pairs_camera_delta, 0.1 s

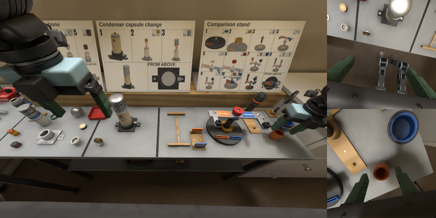R 501 84 454, -1 65 76, 96 22 -18, 57. L -195 7 264, 0 66 75, 100 1 -2, 110. Base. Head 1 49. Camera 465, 0 -66 -75

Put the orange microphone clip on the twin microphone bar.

R: position x=-2 y=+13 z=+11 rotation rx=+0.0 ry=+0.0 rz=+0.1 | L: position x=+0 y=+0 z=+0 | head pan=+0.1 tilt=-0.1
